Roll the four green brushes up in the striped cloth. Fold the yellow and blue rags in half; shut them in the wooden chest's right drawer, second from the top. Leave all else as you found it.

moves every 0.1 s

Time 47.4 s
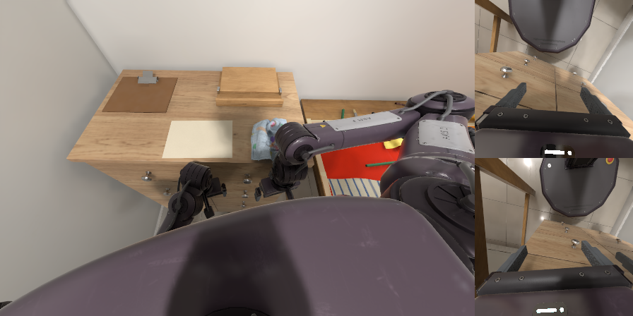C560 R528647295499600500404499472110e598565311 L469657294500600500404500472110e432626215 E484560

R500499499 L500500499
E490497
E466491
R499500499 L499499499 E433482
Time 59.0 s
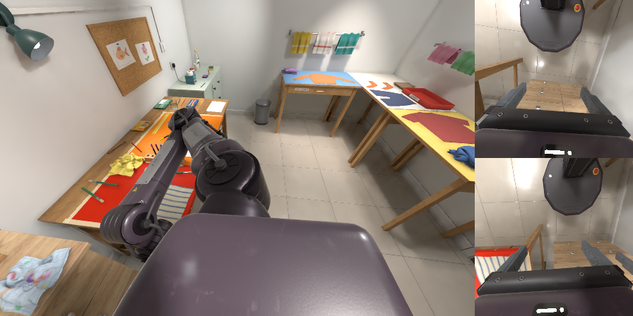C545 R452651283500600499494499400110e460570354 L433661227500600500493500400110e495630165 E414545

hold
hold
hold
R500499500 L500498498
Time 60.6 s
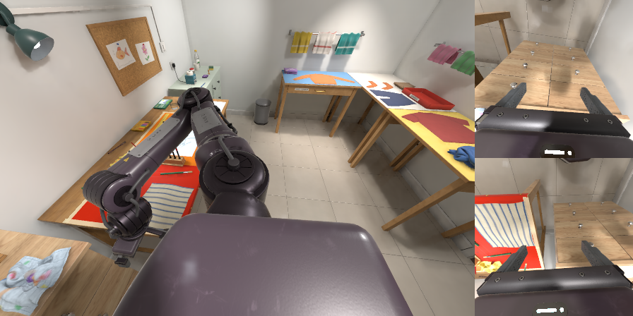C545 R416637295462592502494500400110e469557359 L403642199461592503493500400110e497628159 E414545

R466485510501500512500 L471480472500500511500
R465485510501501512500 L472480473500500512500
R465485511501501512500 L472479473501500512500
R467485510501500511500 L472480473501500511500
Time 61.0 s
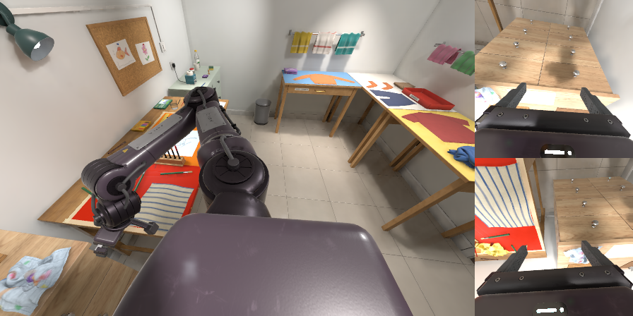C545 R400631300446584504493500400110e473557361 L390633187446584504493501400110e498630169 E414545

R472487509501500510500 L476483476500499510500
R477489507500500509500 L481486481500499509500
R483491505500500506500 L485489485500500507500
R489493503501500504500 L490492489500500504500
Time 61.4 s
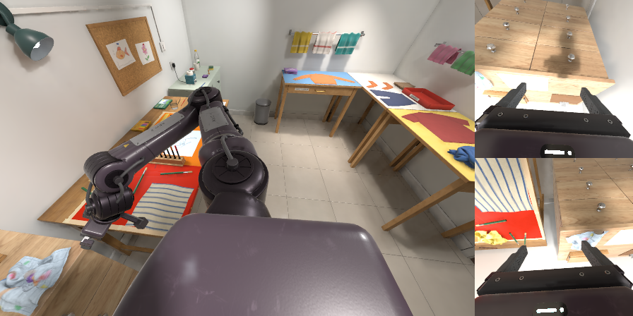C545 R390627303437578505493500400110e475558361 L381627179437577504493500400110e494631182 E414545

R494496500 L495495494
R499499499500500501500 L499498497500500501500
hold
R502499499
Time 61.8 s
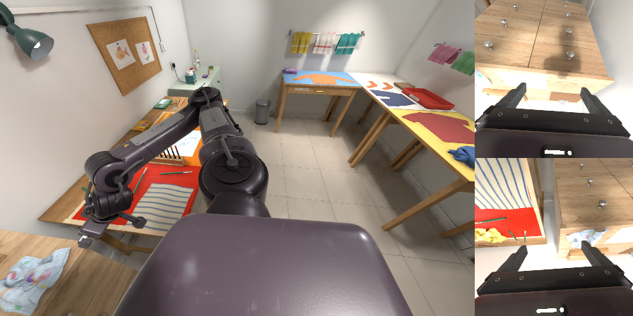C545 R389627303436577505493500400110e475558361 L380627178436577504493500400110e493631184 E414545

hold
hold
R501499498
R502498497 L502499498
L502499498
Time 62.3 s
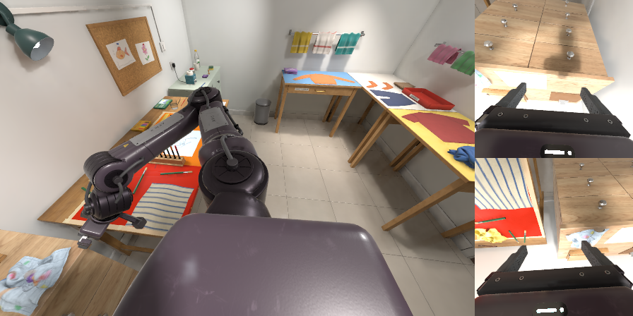C545 R389627303436577505493500400110e475558361 L381626178436577504493500400110e493631184 E414545

hold
hold
hold
B500496500
B501490499
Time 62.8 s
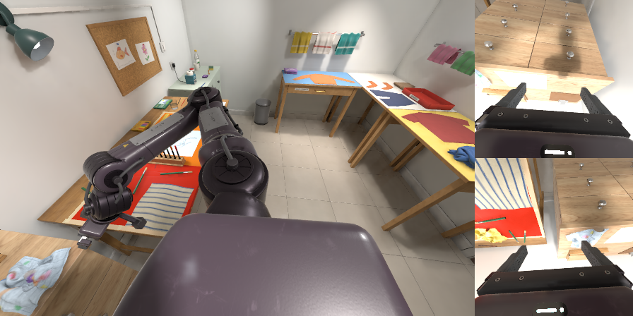C545 R389626303436577505493500400110e475558362 L381627178436577504493500400110e493631185 E414545

B502483499
B503476498
B504469498
B505463498
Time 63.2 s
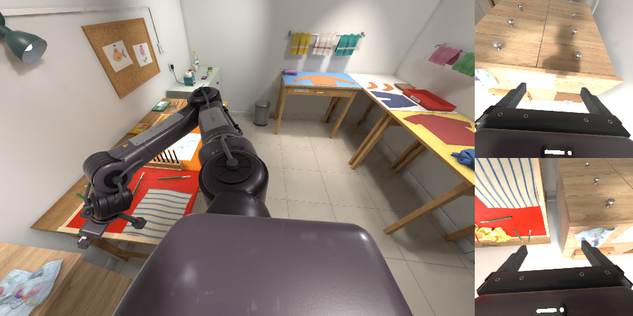C545 R389626303436577505493500400110e475558362 L381627178436577504493500400110e493631185 E414545

B505458497
B506453497
B506449497
B506445496
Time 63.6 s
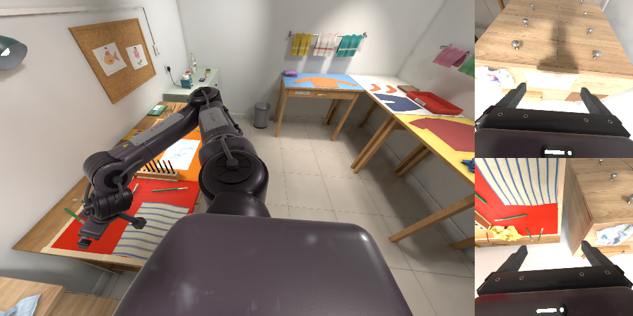C545 R389626303436577505493500400110e475558362 L381627178436577504493500400110e493631185 E414545

B507443496
B507441496
B507439496
B507439496
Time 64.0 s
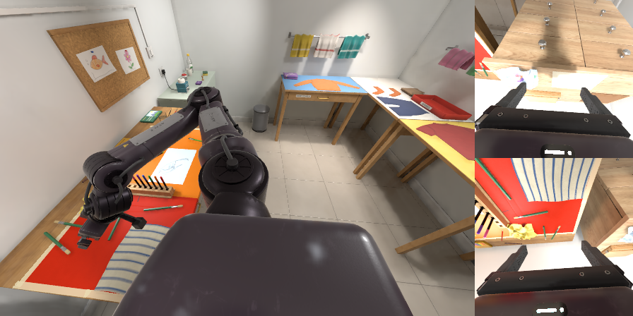C545 R389626303436577505493500400110e475558361 L381627178436577504493500400110e493631184 E414545

B507440496
B507441496
B507443496
B506446496
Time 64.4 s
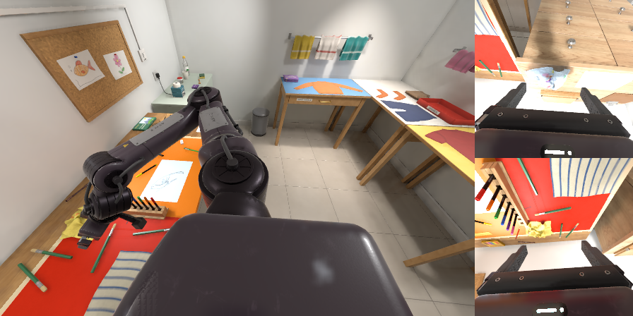C545 R389626302436577505493500400110e475558361 L381626178436577504493500400110e493631184 E414545

B506449497
B506453497
B505459497
B504465497
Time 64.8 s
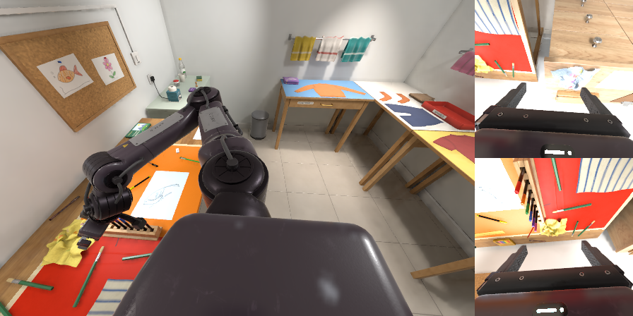C545 R389627302436577504493500400110e475558360 L381626177436577504493499400110e493631183 E414545

B504471498
B503477499
B502483499
B501490499
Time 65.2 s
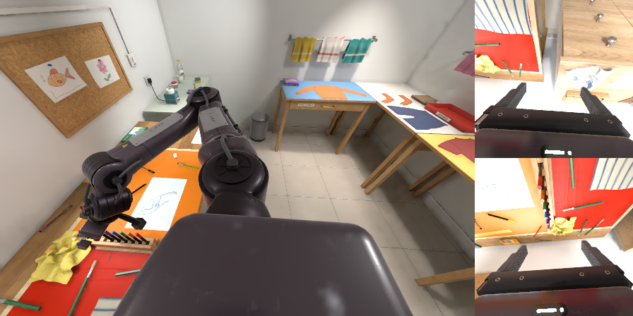C545 R389626302436577505493500400110e475558360 L381626177436577504493500400110e493631184 E414545

hold
hold
hold
hold
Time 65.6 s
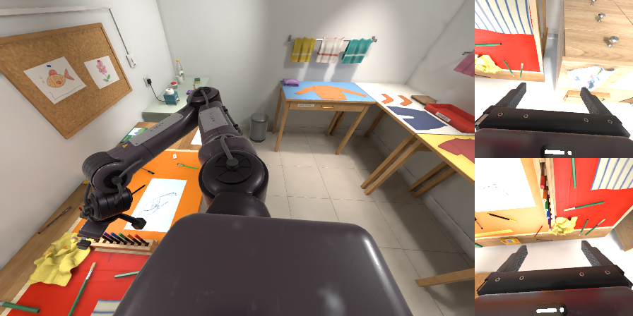C545 R389626302436577505493500400110e475558361 L381627178436577504493500400110e493631185 E414545

hold
hold
hold
hold
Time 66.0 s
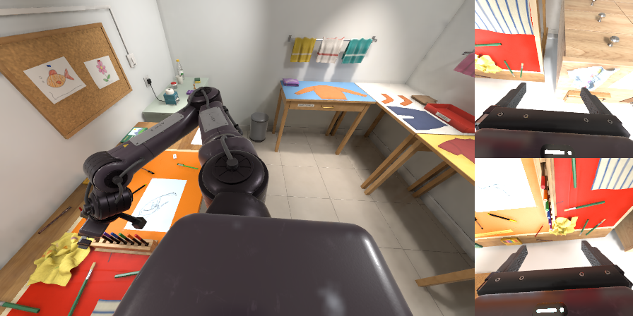C545 R389626303436577505493500400110e475558361 L381626178436577504493500400110e493631184 E414545

hold
E503501
E518502
E543506
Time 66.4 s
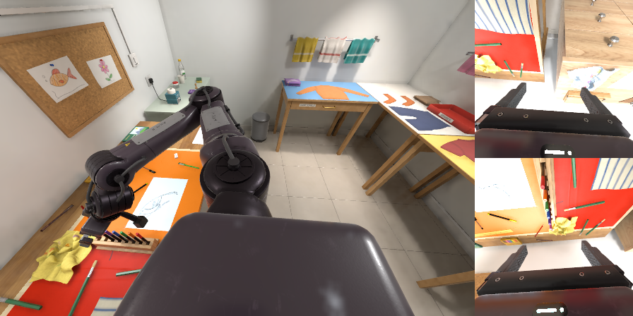C545 R391626305436577506491500400110e478558362 L380626180436577506491500400110e492631184 E415545

E574509
E604513
E629516
E646519
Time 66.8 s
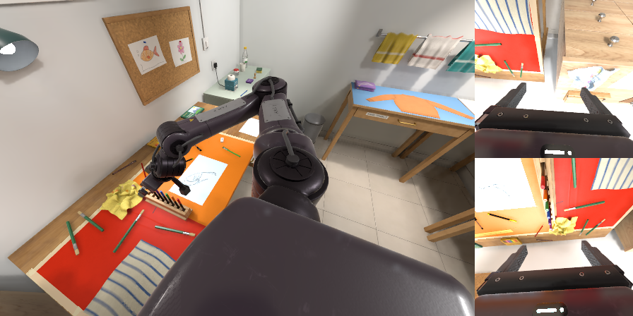C548 R427626341444577531453500412110e530557359 L368626231443577530453500412110e473630190 E438548

E655520
E655520
E646519
E628517
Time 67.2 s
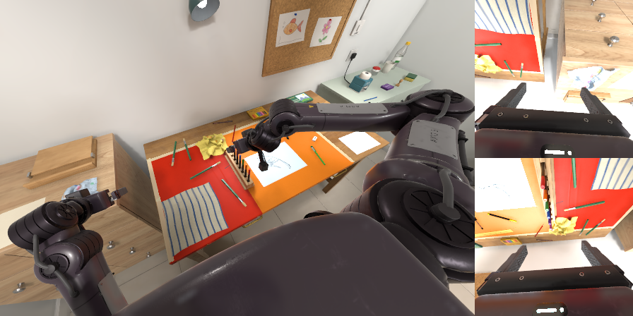C553 R510624362475577559408500461110e601555311 L395624313475577559408500461110e451628215 E477553

E603513
E573509
hold
hold
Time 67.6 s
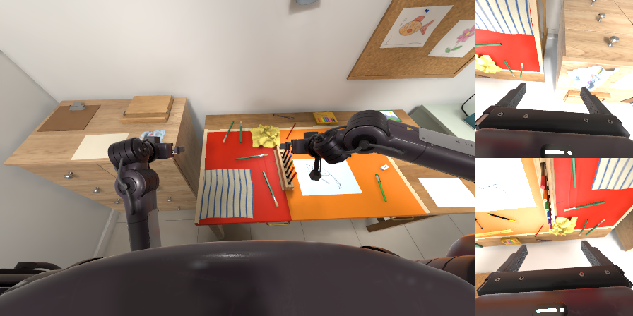C556 R556623348499577564400500498110e622555268 L431623345498577564400500498110e447628234 E499556

hold
hold
hold
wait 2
R496502495500500500460
